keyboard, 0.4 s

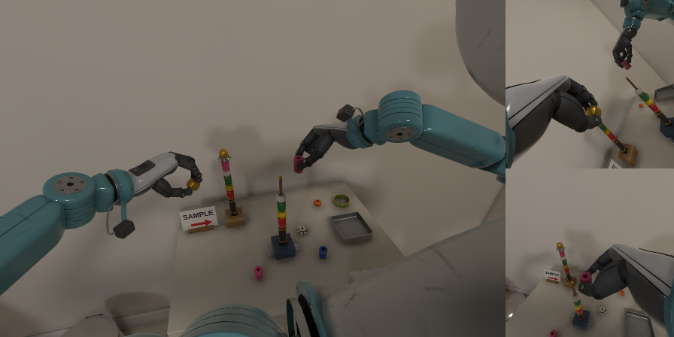R 83 316 500, -68 73 -6, -9 0 100, 8, tips 15 31 124, 16 64 125, 7 44 63. L -166 322 449, 40 79 47, -50 62 -60, 18, tips 15 -30 124, 24 -62 125, 6 -63 125. Base. Camera 635, -5 55 84, 100 9 0

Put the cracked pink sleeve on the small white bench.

R> d9 f90 s34 q1 x8 L> x15
